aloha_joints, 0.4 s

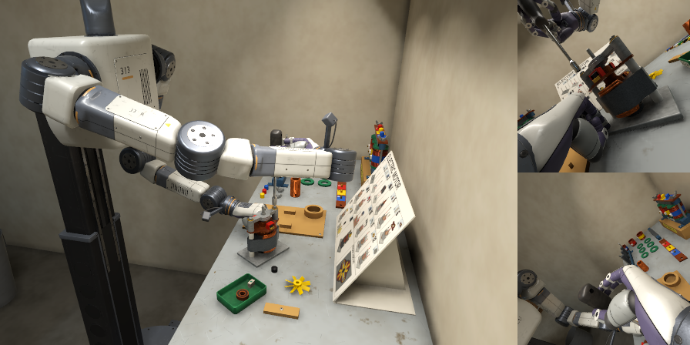R joints 67 0 -69 31 140 -102 -11, 495 68 325, -98 18 -11, 19 98 -9, 26, tips 15 22 125, 24 63 126, 6 64 126, -10 43 56, -22 41 51. L joints -21 -4 -10 95 -12 2 4, 466 91 18, 63 -11 -77, -76 13 -64, 0, tips 21 -44 80, 17 -47 124, 6 -44 74, -10 -41 66, -22 -39 60. Torso joints 905. Base. Camera 668 -846 644, -22 89 -39, 97 24 -1
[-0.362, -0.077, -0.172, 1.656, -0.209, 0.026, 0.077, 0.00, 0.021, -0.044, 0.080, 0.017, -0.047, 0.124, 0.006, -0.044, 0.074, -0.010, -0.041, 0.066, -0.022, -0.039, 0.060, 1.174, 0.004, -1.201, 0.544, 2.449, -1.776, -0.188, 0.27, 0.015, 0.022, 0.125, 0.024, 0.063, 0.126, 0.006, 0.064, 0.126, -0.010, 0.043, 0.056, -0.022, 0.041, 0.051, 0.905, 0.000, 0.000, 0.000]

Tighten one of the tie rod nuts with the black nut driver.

[-0.351, -0.074, -0.166, 1.616, -0.208, 0.024, 0.076, 0.00, 0.021, -0.044, 0.080, 0.020, -0.032, 0.118, 0.006, -0.044, 0.074, -0.010, -0.041, 0.066, -0.022, -0.039, 0.059, 1.183, -0.018, -1.204, 0.496, 2.446, -1.799, -0.204, 0.11, 0.016, 0.051, 0.116, 0.023, 0.052, 0.123, 0.006, 0.049, 0.119, -0.010, 0.044, 0.056, -0.021, 0.041, 0.051, 0.904, 0.000, 0.000, 0.000]
